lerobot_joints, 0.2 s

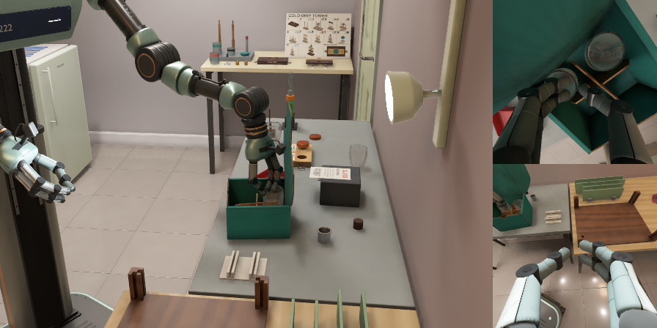R joints -14 23 123 38 -56 72, 499 -221 1042, 70 37 -62, 47 -88 0, 13, tips 0 -16 145, 12 15 146, -12 15 147. L joints 38 3 45 0 -73 80, 647 280 890, 18 5 -98, -13 -99 -7, 12, tips 0 15 145, 12 -14 147, -12 -14 147. Torso joints 870. Base. Camera 1393 -782 1521, -56 73 -40, 80 60 -1
{"right_j1.pos": -14.1, "right_j2.pos": 23.2, "right_j3.pos": 122.8, "right_j4.pos": 37.7, "right_j5.pos": -55.8, "right_j6.pos": 72.5, "right_grip.pos": 11, "right_thumb_x.pos": 0.0, "right_thumb_y.pos": -15.7, "right_thumb_z.pos": 145.4, "right_index_x.pos": 11.5, "right_index_y.pos": 14.7, "right_index_z.pos": 146.4, "right_middle_x.pos": -11.5, "right_middle_y.pos": 14.8, "right_middle_z.pos": 146.5, "left_j1.pos": 38.4, "left_j2.pos": 3.3, "left_j3.pos": 45.0, "left_j4.pos": 0.3, "left_j5.pos": -72.8, "left_j6.pos": 80.4, "left_grip.pos": 9, "left_thumb_x.pos": 0.0, "left_thumb_y.pos": 14.6, "left_thumb_z.pos": 145.2, "left_index_x.pos": 11.5, "left_index_y.pos": -14.1, "left_index_z.pos": 146.6, "left_middle_x.pos": -11.5, "left_middle_y.pos": -14.1, "left_middle_z.pos": 146.7, "t1.pos": 870.2, "forward.pos": 0.0, "left.pos": 0.0, "turn_left.pos": 0.0}

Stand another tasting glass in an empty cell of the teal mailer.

{"right_j1.pos": -14.2, "right_j2.pos": 23.2, "right_j3.pos": 122.8, "right_j4.pos": 37.7, "right_j5.pos": -55.8, "right_j6.pos": 72.5, "right_grip.pos": 11, "right_thumb_x.pos": 0.0, "right_thumb_y.pos": -15.2, "right_thumb_z.pos": 145.8, "right_index_x.pos": 11.5, "right_index_y.pos": 14.8, "right_index_z.pos": 146.8, "right_middle_x.pos": -11.5, "right_middle_y.pos": 14.7, "right_middle_z.pos": 146.5, "left_j1.pos": 36.2, "left_j2.pos": 3.8, "left_j3.pos": 54.7, "left_j4.pos": 0.8, "left_j5.pos": -80.4, "left_j6.pos": 80.3, "left_grip.pos": 10, "left_thumb_x.pos": 0.0, "left_thumb_y.pos": 14.8, "left_thumb_z.pos": 145.2, "left_index_x.pos": 11.5, "left_index_y.pos": -13.8, "left_index_z.pos": 146.5, "left_middle_x.pos": -11.5, "left_middle_y.pos": -14.3, "left_middle_z.pos": 146.7, "t1.pos": 870.2, "forward.pos": 0.2, "left.pos": 0.2, "turn_left.pos": 0.0}
